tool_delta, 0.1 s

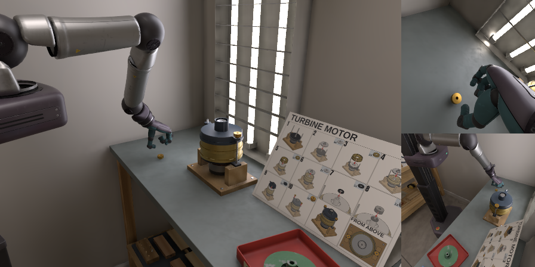R -169 519 1170, 0 100 -1, 81 1 59, 26, tips 16 18 107, 16 75 108, 6 44 74, -10 40 66, -22 39 60. Base. Camera 572, 0 37 93, 100 1 0

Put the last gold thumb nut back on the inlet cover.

R505499516500500498501t500500500i500501500m500500500r500501500l501500500 B500500500
